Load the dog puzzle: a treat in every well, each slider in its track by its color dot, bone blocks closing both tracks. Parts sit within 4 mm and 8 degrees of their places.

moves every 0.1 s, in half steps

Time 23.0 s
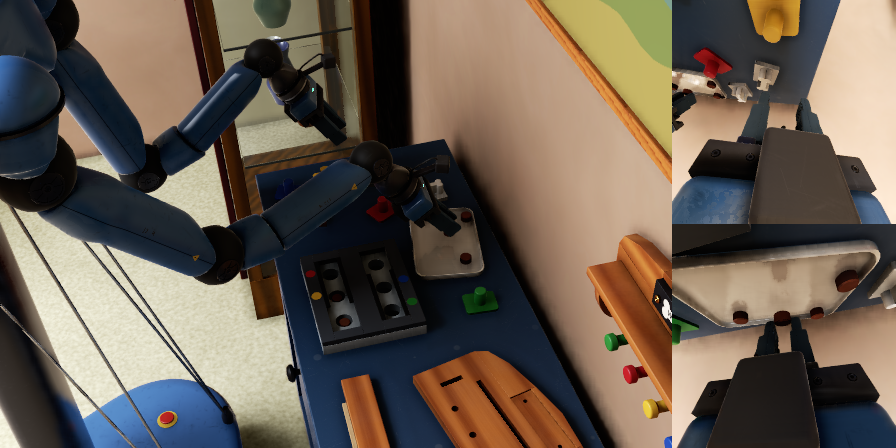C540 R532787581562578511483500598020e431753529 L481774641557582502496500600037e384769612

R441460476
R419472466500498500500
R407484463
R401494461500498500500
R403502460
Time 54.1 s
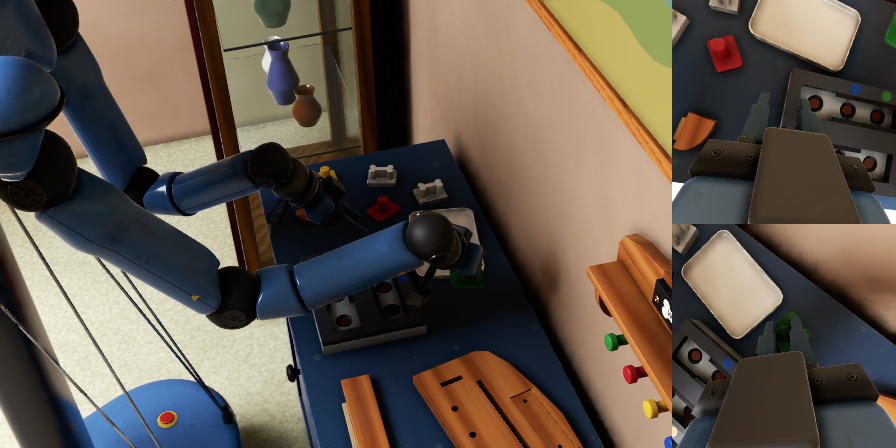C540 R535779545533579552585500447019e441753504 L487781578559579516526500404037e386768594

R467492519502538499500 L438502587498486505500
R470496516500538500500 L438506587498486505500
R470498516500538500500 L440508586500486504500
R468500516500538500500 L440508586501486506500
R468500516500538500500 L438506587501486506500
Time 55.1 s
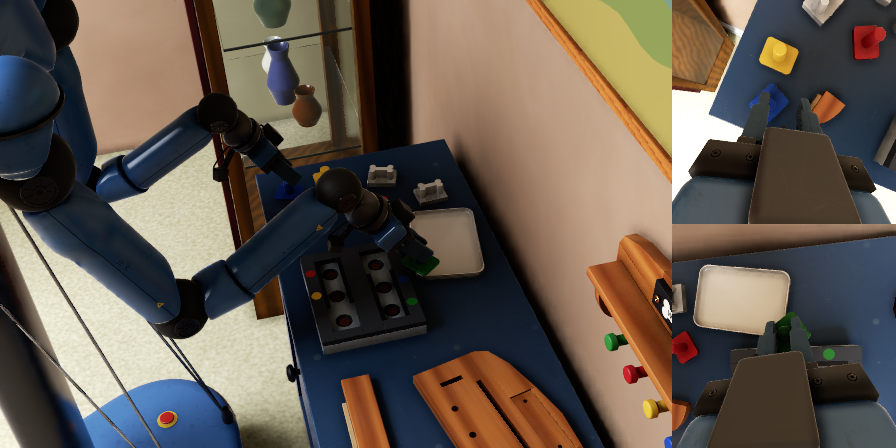C540 R517778554559579517528500404019e417765512 L454783622547584525547500412037e357772603

R466504513500538500500 L480504529
R464504514500538500500 L492504512
R465504515500538500500
R465506515500538500500 L500502500
R463508514500536500500
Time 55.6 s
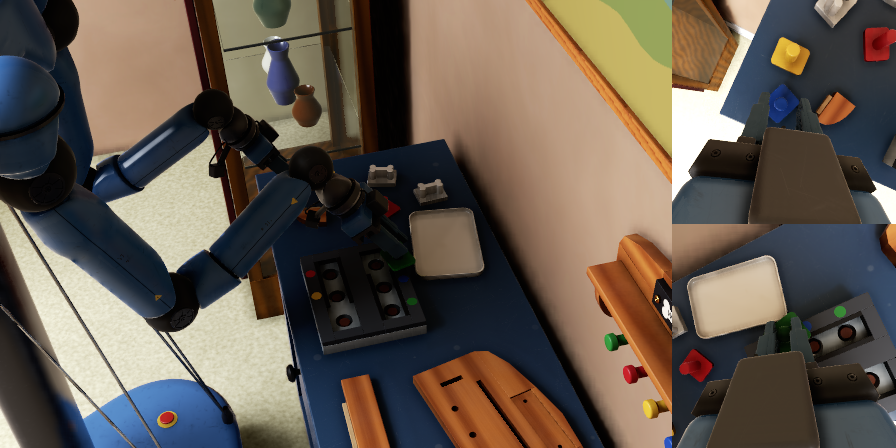C540 R507779558561579495492500400019e412766517 L453783625547584526547500412037e354771602

R461508515502534499500
R460508518502530499500 L500502500
R465510515501520502500
R473512512499510503500
R485508507
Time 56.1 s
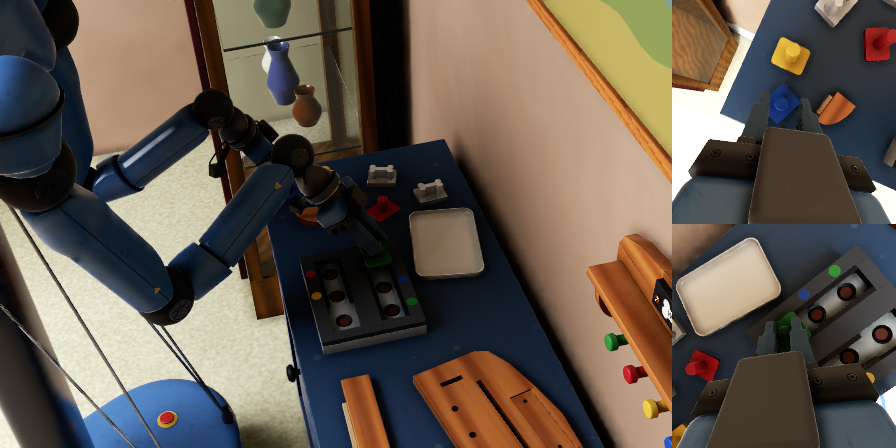C540 R498781561559579483472500404019e409766520 L453783625547584526547500412037e354771602

R497504503500502500500
hold
R500502500
R500504500 L501504502
R500512500 L503512503
R500520500 L506520504
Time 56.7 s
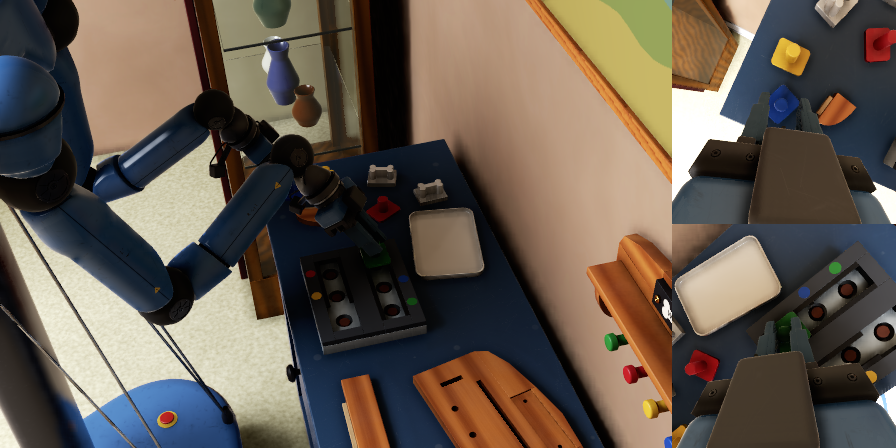C540 R498781562559579483471500404019e409766520 L453784625547584526547500412037e354771602

R500524500 L507534506499500498500
R500524500 L509542505
R498520501 L505536502
R499514498 L500524500500502500463
R502508486 L498514501
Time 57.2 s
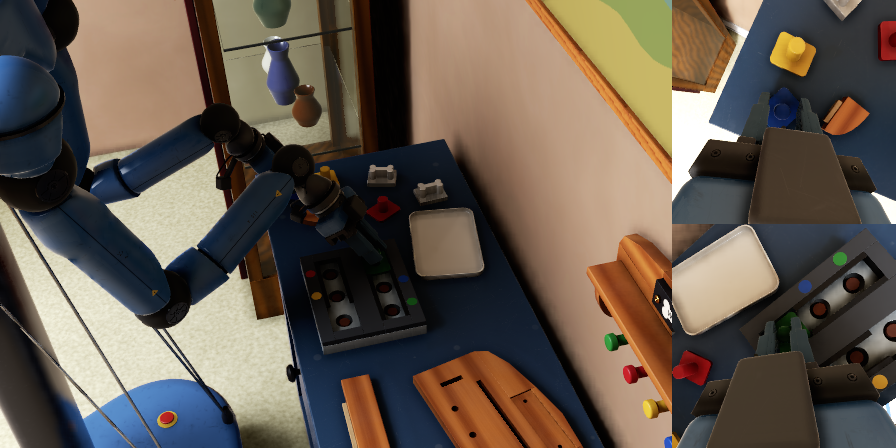C540 R498786562559579483471500404019e408766519 L455792626548584525547500412037e352771602

R505504472 L500508500500500500500
R511504451
R515504434
R517504425
R517504425
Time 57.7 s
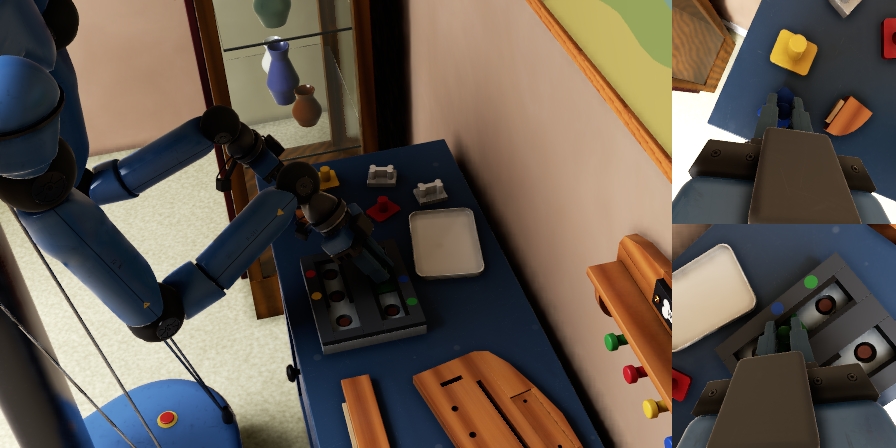C540 R501786548559579483472500404019e406768513 L455793626548584525547500412019e352771602

R515504430
R514504437
R510504454
R507504471
R502504486 L500502500
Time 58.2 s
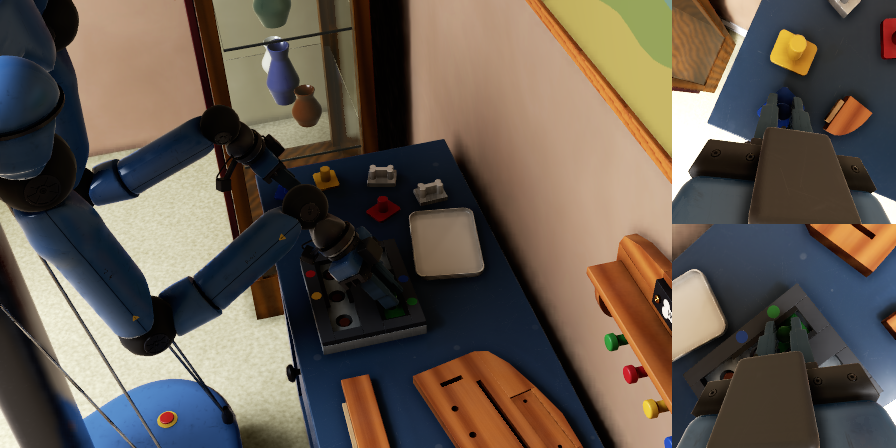C540 R504787533559579483472500404019e403769508 L455793626548584525547500412018e352771602

R502504495500500500512
hold
hold
hold
hold
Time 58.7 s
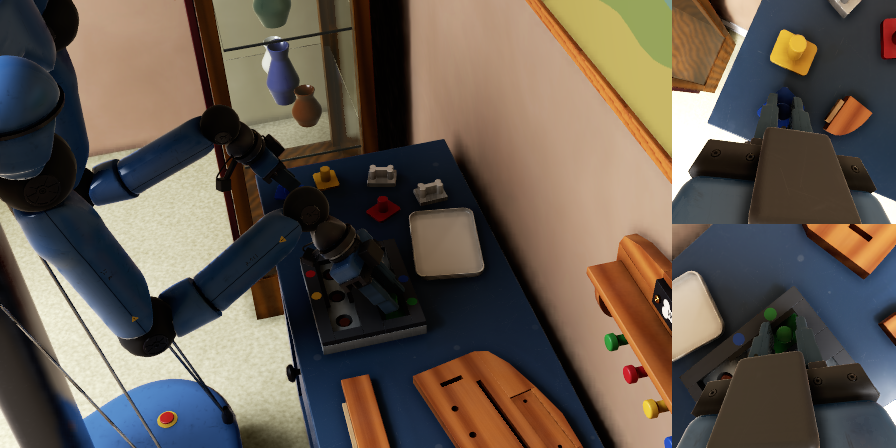C540 R504787533559579483472500404031e403770507 L455793626548584525547500412018e352771602

hold
hold
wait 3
R500486500 L500486500
R499470498500500500506 L500470500
R495458494 L504458494
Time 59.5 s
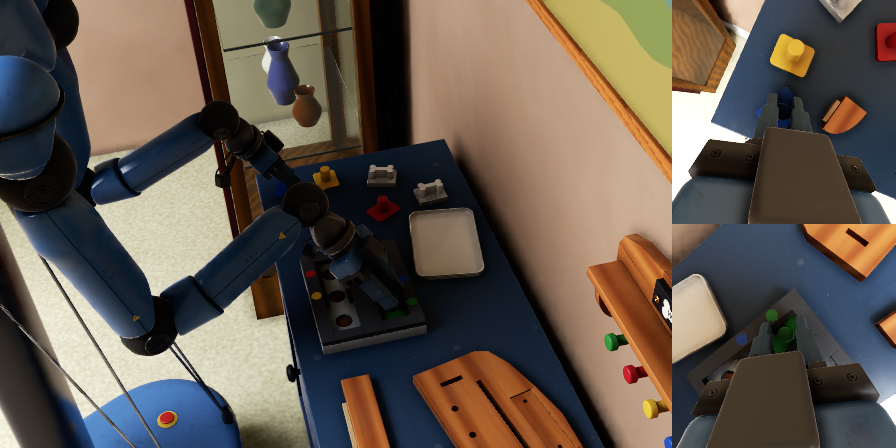C540 R504783532559579483472500404031e404769508 L455789626548584525547500412018e353771602

R490456483501496502500 L511452484500502500500
R480460465501484502500 L527458462500514500500
R468470448500472504500 L540470443500524500500
R462478438501466506500 L541482436500530500500
R461484436500466504500 L540490438500534500500
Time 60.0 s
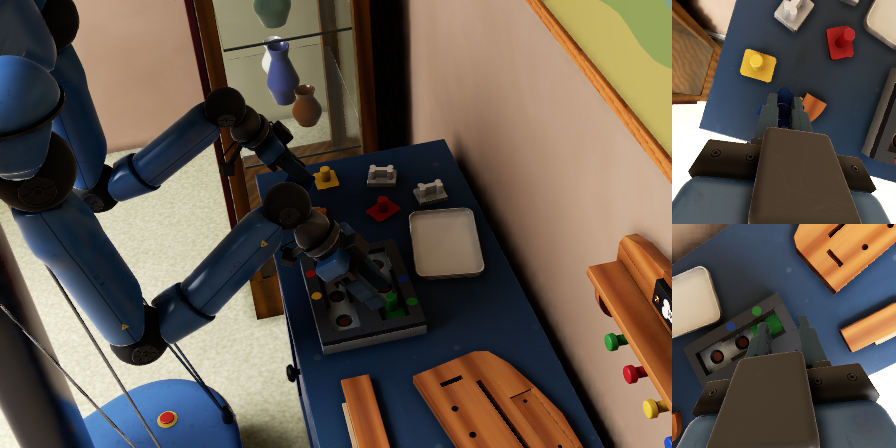C540 R497773522558581494490500400037e400771503 L463779615551584518532500405018e363772603

R463490442499468503500 L541496440500536500500
R466494449499472503500 L541500440500536500500
R476498460499482503500 L539502441498536501500
R484500474 L539502439497538499500
R492500488 L539502439499536498500
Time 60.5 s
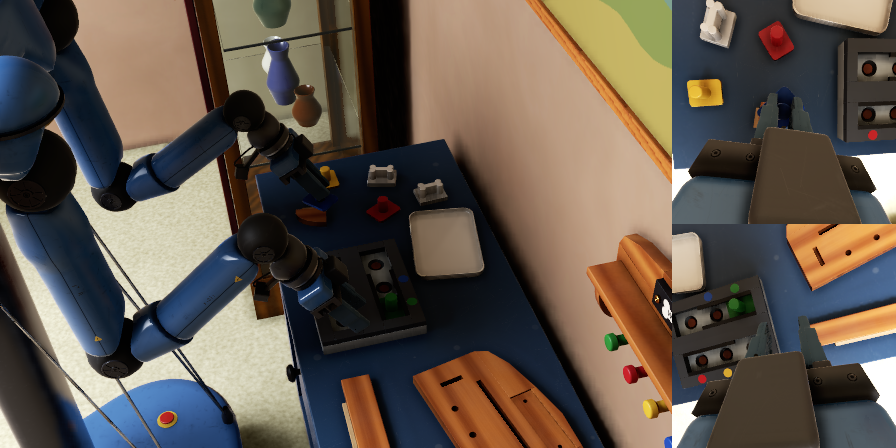C540 R490771509557582506511500401037e392772499 L474778598554584499498500400018e373771603

L539502439500536500500
R500504500 L539502439500536500500
L539502441500536500500
L538502442499536498500
R500502500500498500500 L537502440499536498500
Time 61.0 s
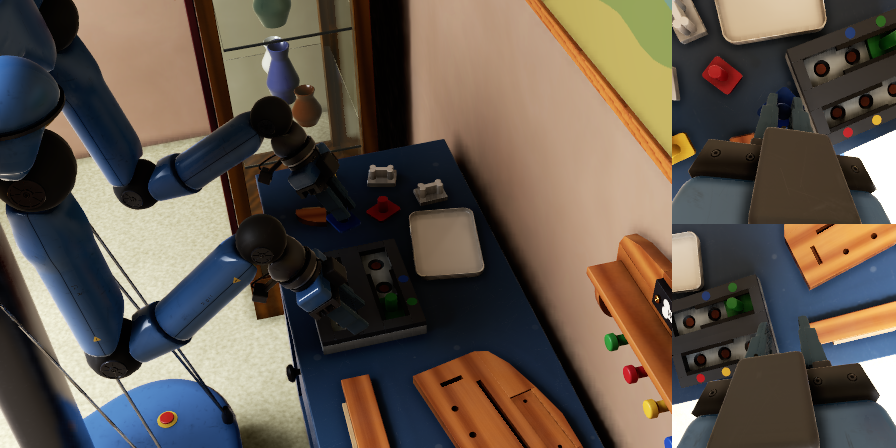C540 R489771509556582506511500401037e392772499 L485778581551584481464500407018e385769601

L537504440500536500500
L537506440500534500500
L537508440498530501500
L538510442498524501500
L529510457500514500500
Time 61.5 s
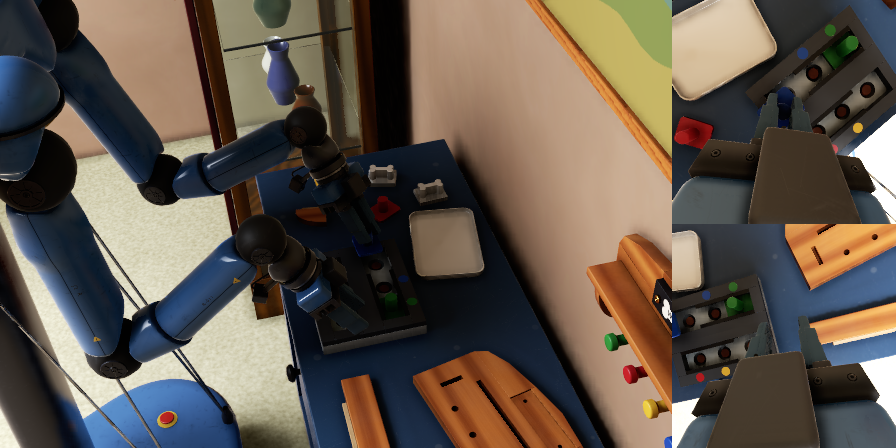C540 R489771509556582506512500401037e392772499 L495780565542584466438500421018e398764597

L516508473500506500500
L508504488499502498500
hold
hold
L498514501
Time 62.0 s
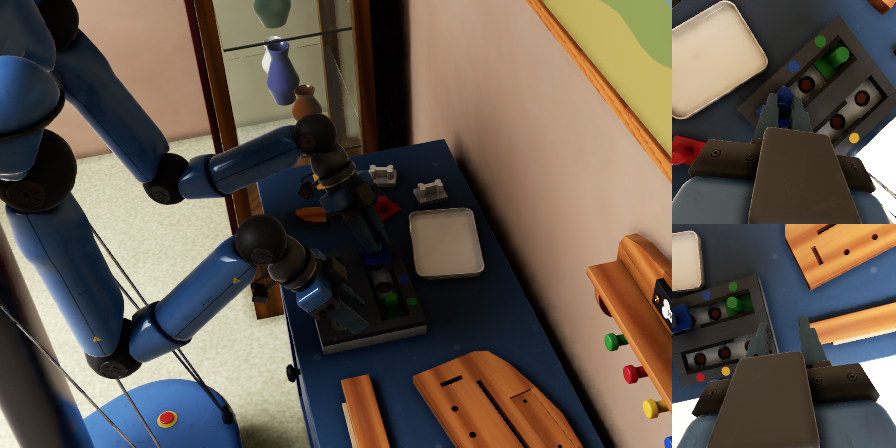C540 R489771509556582506512500401037e392772499 L498780561542584465436500423018e401763596

L497526499501500502500
L497528499
L498524501
L498520501
L501514497
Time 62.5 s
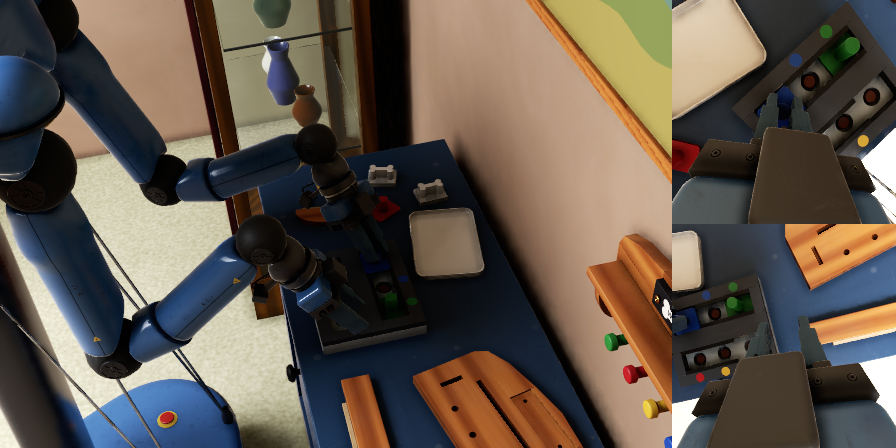C540 R489771509556582506512500401037e392772499 L497786561541584465436500423018e399764596

L504508485
L508504468
L510504449
L513504435
L511504447
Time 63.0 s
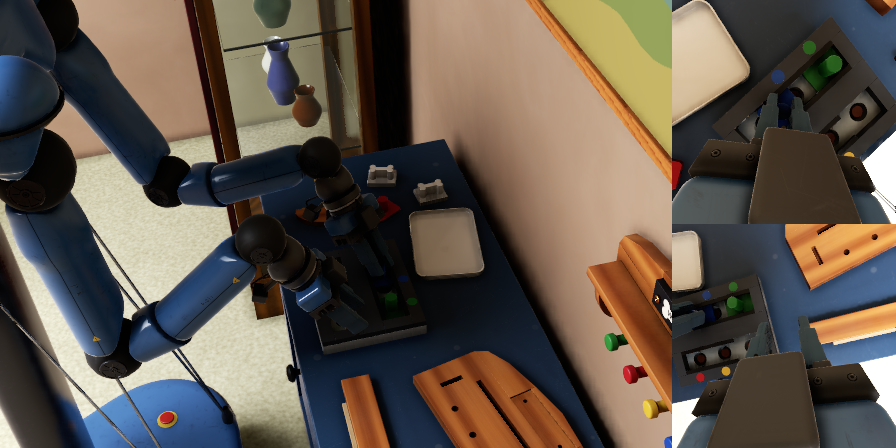C540 R489771509556582506511500401037e392772499 L500787551541584465436500423018e402762592

L505504467
L502504486
R500502500 L501504497500500500512
hold
L500504500
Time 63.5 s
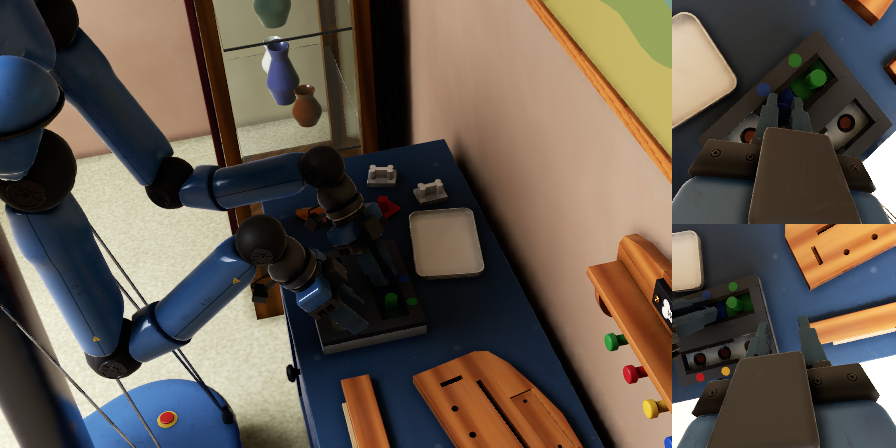C540 R489771509556582506512500401037e392772498 L500787546541584465436500423018e403761590

hold
hold
hold
hold
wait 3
L500484500
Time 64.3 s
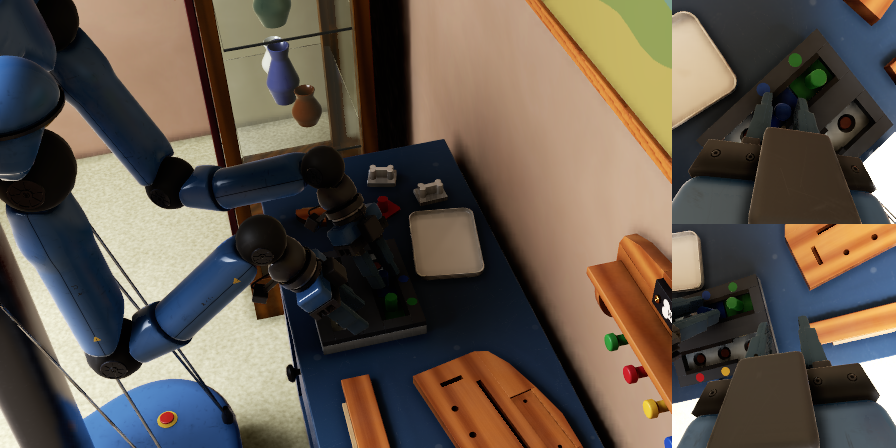C540 R489771509556582506512500401037e392772498 L500787546541584465436500423030e403761590

L501468502500500500507
L498458510
R499504503 L488456523500498500500
R501504517 L477462552500490500500
R505506535500502500500 L466474581500482500500
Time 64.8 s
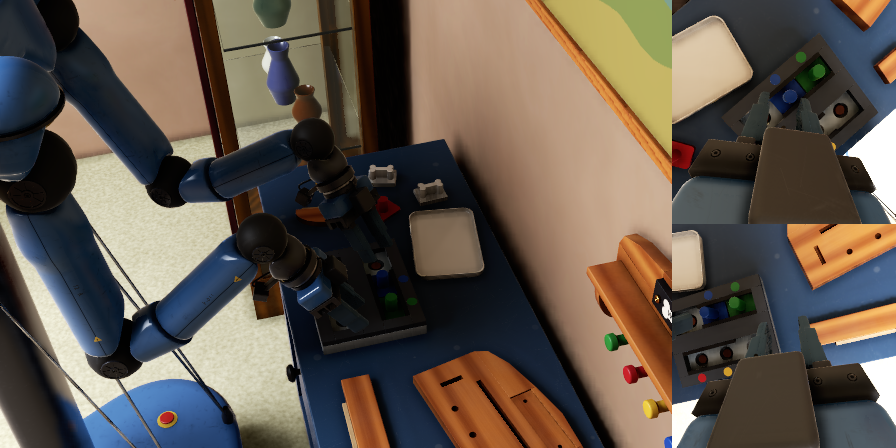C540 R490771511556582506511500401037e392772499 L497775555543584468440500420037e403762592

R509510564500504500500 L462486596500474500500
R511512589500506500500 L460494601499466498500
R512514602500508500500 L460500601499462498500
R513516604500510500500 L460504601500462500500
R513514604503512501500 L460504601500462500500
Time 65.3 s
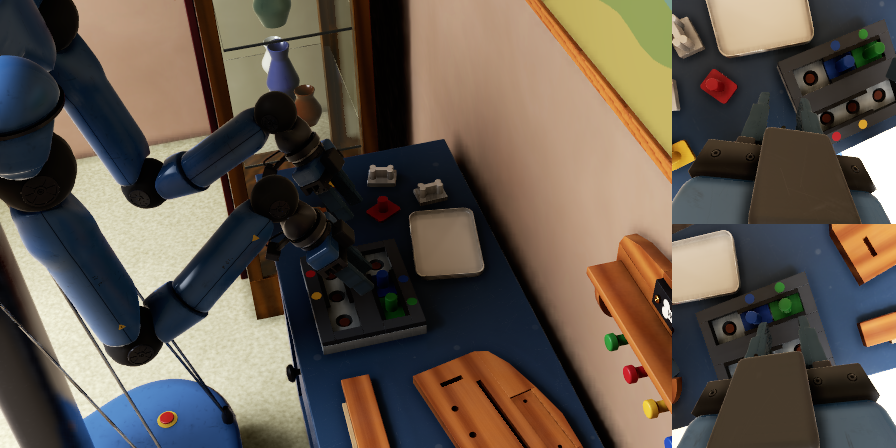C540 R493774537557582501503500400037e398771504 L485774582552583483469500405037e389768600

R511514604503512501500 L460502601500462500500
R511514604500510500500 L460502601502462499500
R513514604500510500500 L458504602502462499500
R513516604500512500500 L457504600499462498500
R511516604500512500500 L457502600499462498500
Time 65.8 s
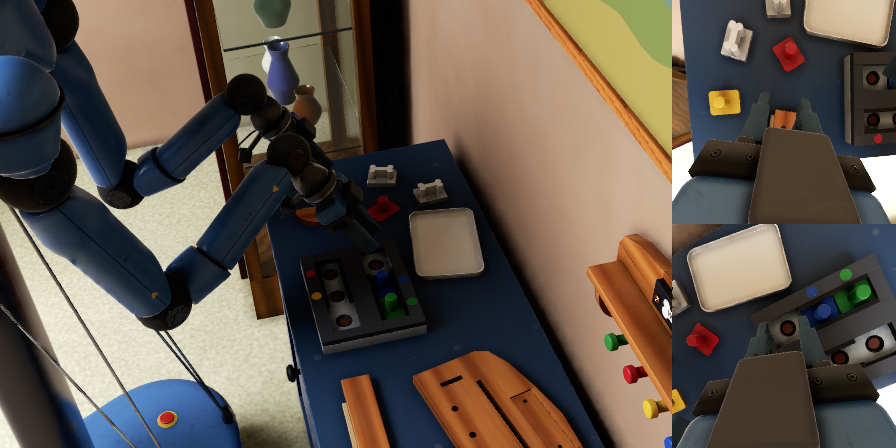C540 R496778566556583495491499400037e409766518 L474773610556583502504499400037e375771604

R511514604502510499500 L457502600502462499500
R513514604503510501500 L457502600502462499500
R513516604501510502500 L457502600502462499500
R513514604500510500500 L457502600502464499500
R513514597502508499500 L459502595500472500500
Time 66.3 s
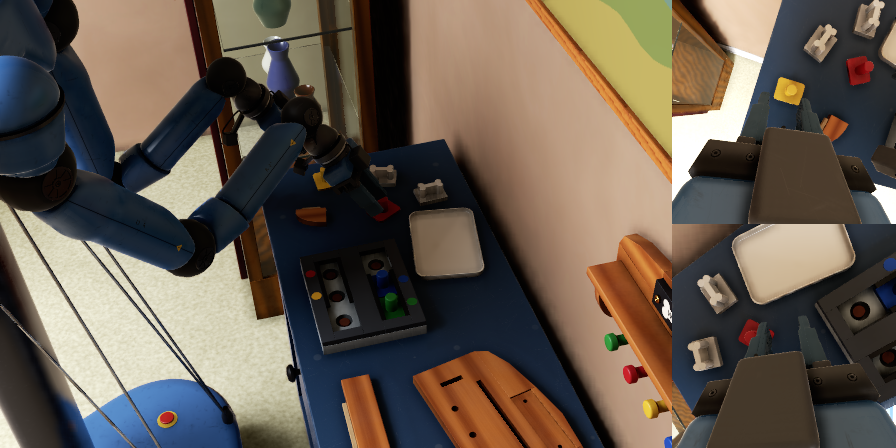C540 R500781594555583489481499402037e418756538 L461773637553582521538500407037e368772605

R511512585502506499500 L463502584502480499500
R507510560 L471502559
R503506536 L484502533501496502500
R502504514 L494502516
hold
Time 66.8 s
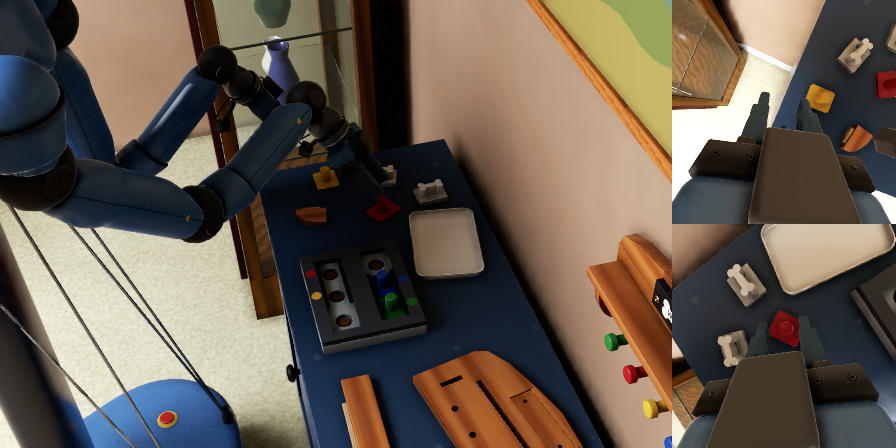C540 R501783606555583488479500402037e422747549 L456773649551582525544500410037e367772605

R502502499
hold
hold
hold
R504512498
R508522499
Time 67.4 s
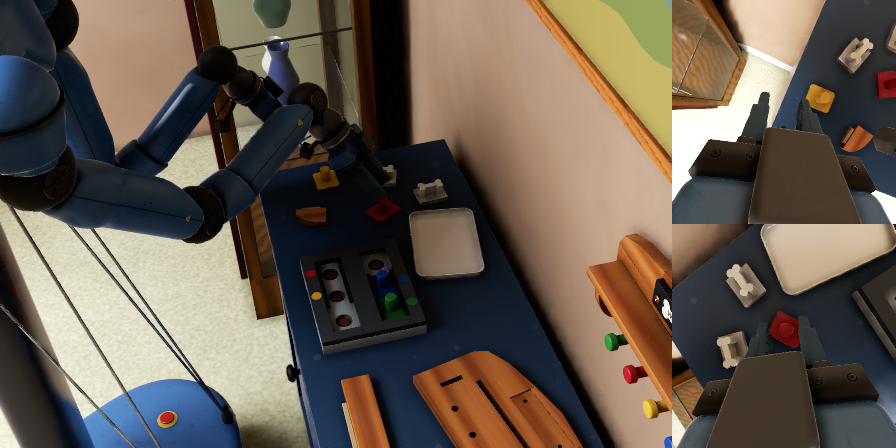C540 R501784606555583488479500402037e422747549 L456773649551582525544500410037e367772605

R510536498
R510542498
R506536499
R501524502
R498512501
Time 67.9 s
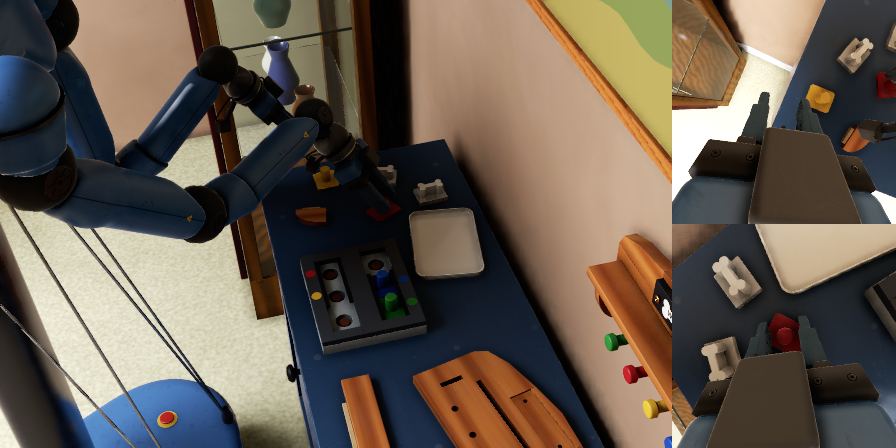C540 R503792606555583488479500402037e423746548 L456773649551582525544500410037e367772605

hold
R500502500500500500463
hold
hold
hold
hold
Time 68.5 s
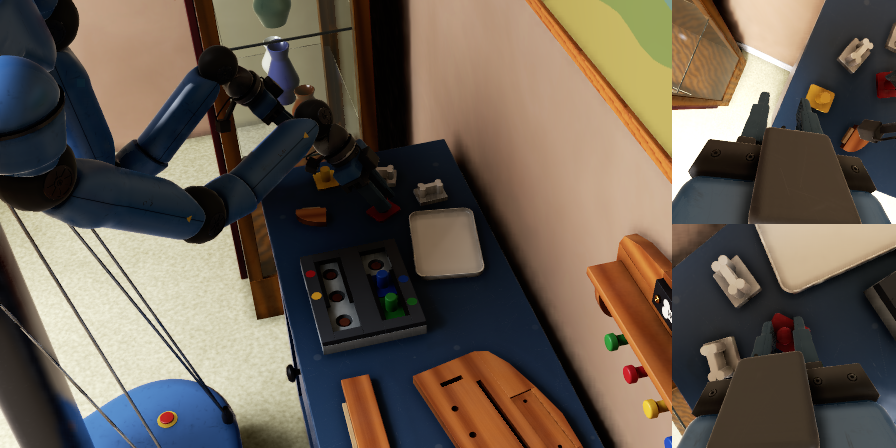C540 R503792606555583488479500402020e423747548 L456773649551582525544500410037e367772605

hold
hold
hold
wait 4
R500488500 L506506493500504500500
R500470500 L514510487500510500500
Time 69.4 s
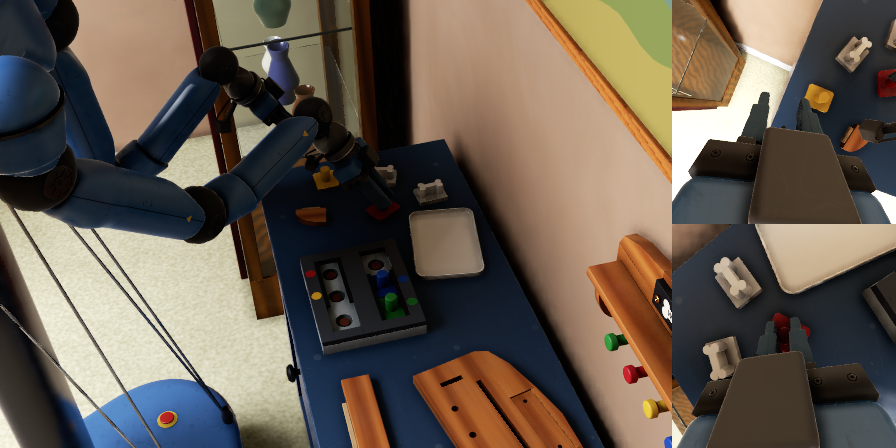C540 R503790606555583488479500402017e423747548 L457774648551582524542500409037e367772605

R499450492500498500500 L520514482500518500500
R496438480500496500500 L521516478500526500500
R489444457500486500500 L522516475498532501500
R484456435500476500500 L523514477499534503500
R482474420500470500500 L524516476501534502500
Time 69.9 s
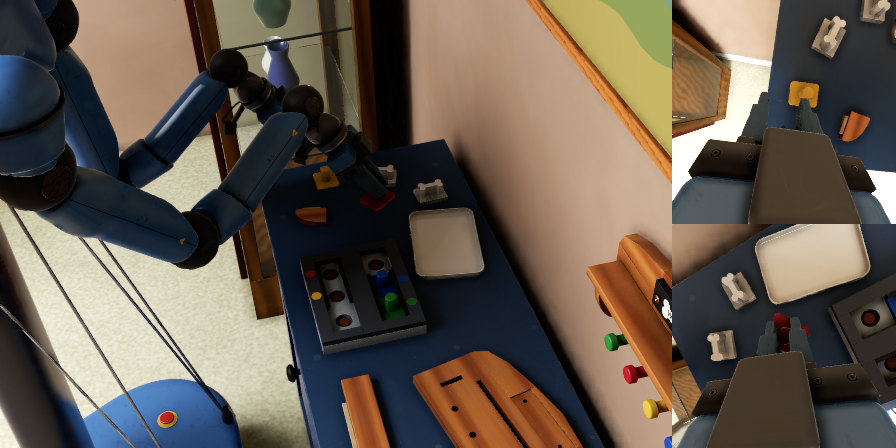C540 R500776595556583497493501400017e420754540 L463777642555583509516500401037e369772606

R481486419497466499500 L524516474501534502500
R480496417497464499500 L522516475499534503500
R479502418500464500500 L521516478499532503500
R479504419500464500500 L519516478501530502500
R479502419500464500500 L518514481501526502500
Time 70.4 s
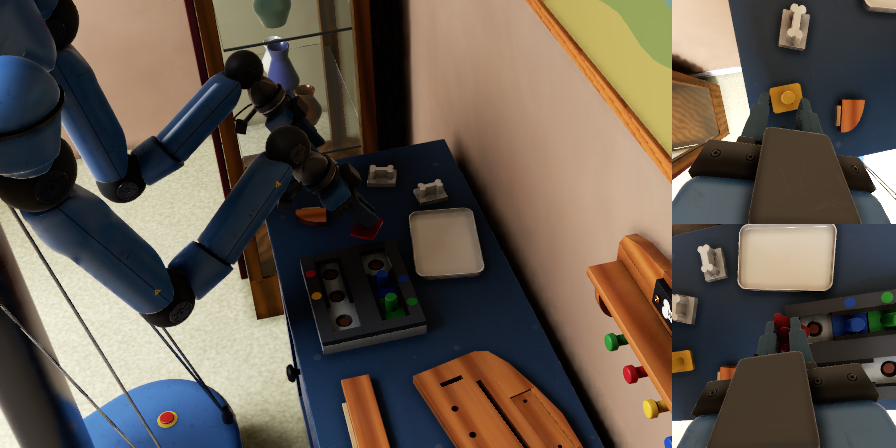C540 R494774572554583516528500404017e410766519 L469781636553584493486501401037e374771609

R479502418500464500500 L514512483500518500500
R477504418498464501500 L513510485500510500500
R477506418498466501500 L508506492
R477506418500466500500
R477508418499464498500
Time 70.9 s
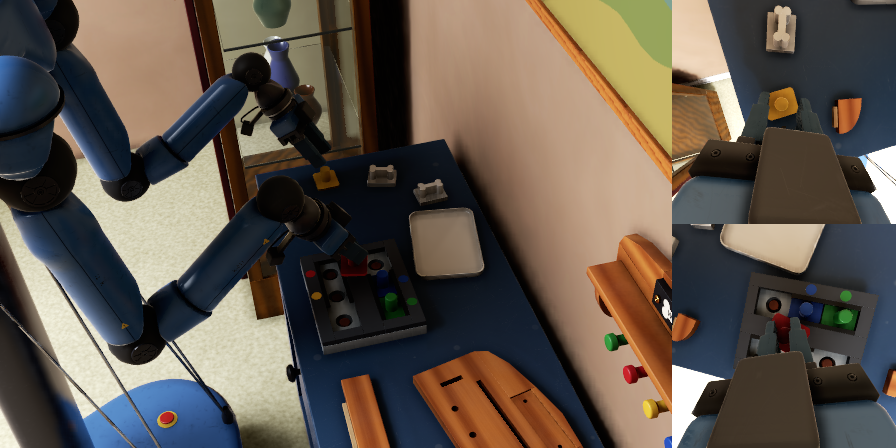C540 R488775549546582533558501419017e399770504 L472783633552584489479501402037e376771609

R477514418499464498500
R478522422498470501500
R479526428498478501500
R485524447500488500500
R493518470500496500500
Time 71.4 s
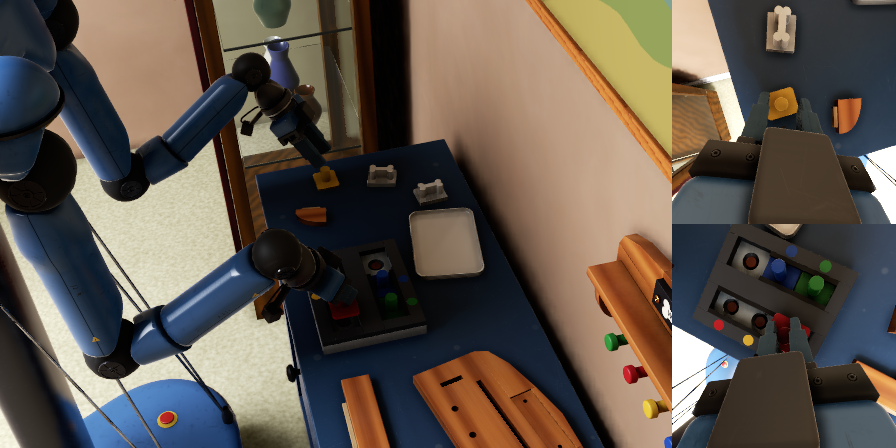C540 R483780531538582543574501433017e391772499 L471783633553584489479501402037e376771609

R497512488
hold
hold
hold
R499512498 L504512500
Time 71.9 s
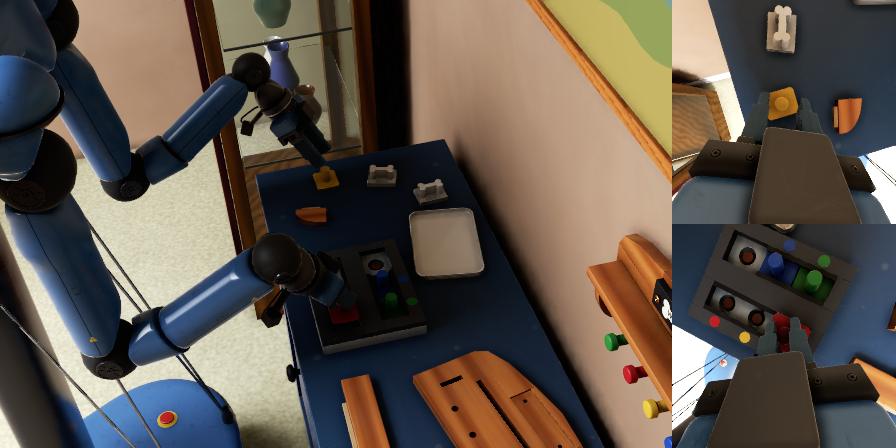C540 R483781530538583542574500433017e390772498 L472783634553584489479501402037e376771609

R498522496 L508522499498500501500
R499526498499500498500 L510534498
R502524499 L510542498499500503500
R500518500 L505538498
R499512503 L502524499500500500463
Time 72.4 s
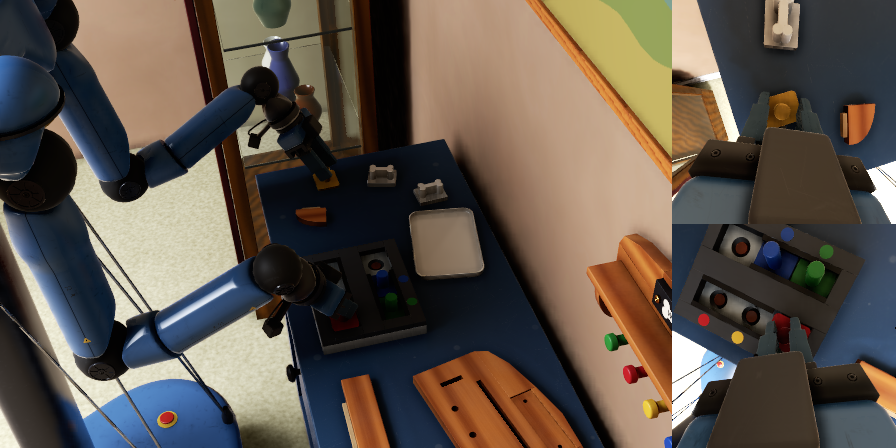C540 R483786530538582542574500433017e387772498 L474792633551585488479499402037e375771609

R497508512 L498512501
R494504527
R491502548 L500504500
R485502566
R484504573
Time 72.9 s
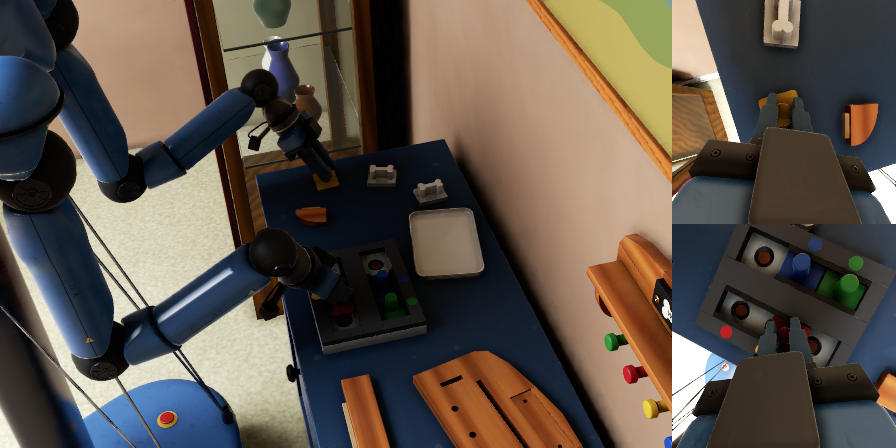C540 R480787542538583541574499433017e386772498 L474792633551585488479499402019e375771609

R485504575
R485504570
R488504562
R492504545
R494504527
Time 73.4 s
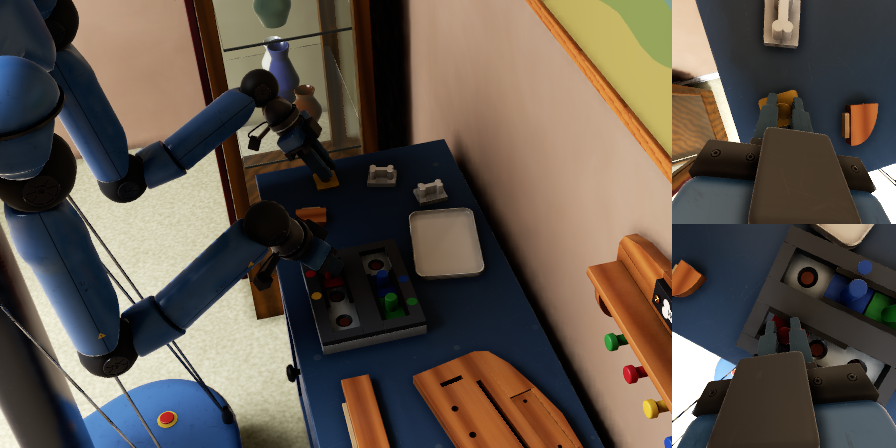C540 R477787558538582542574499433017e389772499 L474792633551585488479499402019e375771609

R497504512
R500504504500500500512
hold
hold
hold
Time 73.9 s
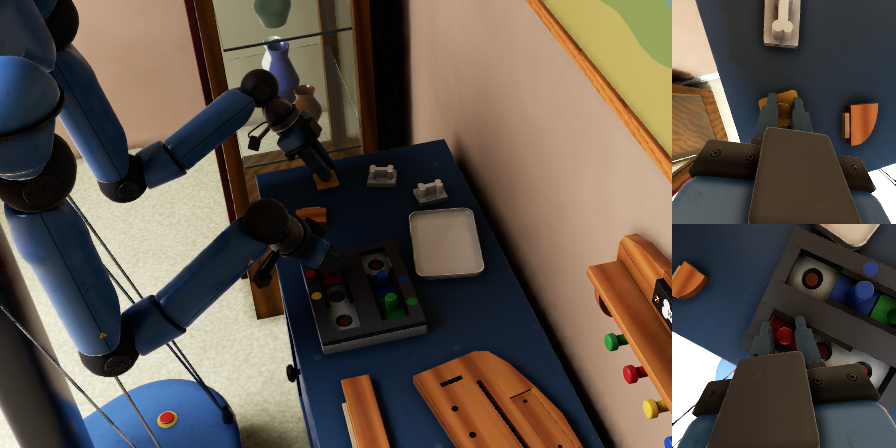C540 R477787559538582542574500433029e389772500 L474792633551585488479499402019e375771609

hold
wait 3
R500488500 L500486500
R500472500500500500535 L500464500
R504460494 L501436493
R510454483500502500500 L503416481
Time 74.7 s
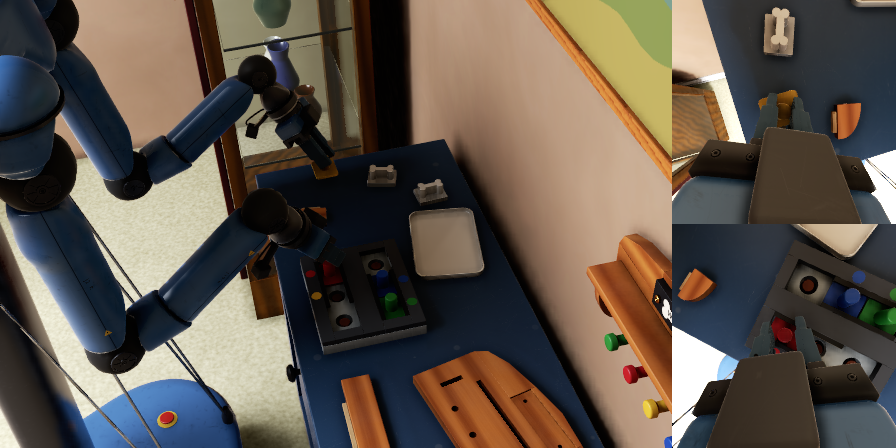C540 R477780558538582542574499433029e391772501 L474782632551585489479499402019e377770610

R523458457500512500500 L505424456
R534466434500522500500 L507444431
R540476423500530500500 L508470411
R541484420500534500500 L511490397
R541490420500534500500 L510500390500502500500
